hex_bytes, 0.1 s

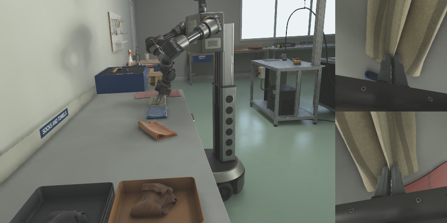R -90 470 2135, -42 91 0, -91 -42 1, 4. L -92 470 1937, -41 91 1, 91 41 -1, 4. Base. Camera 1321, -1 27 96, 100 5 0

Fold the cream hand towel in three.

800800800800800800F668007FF805800800800FFF800800800
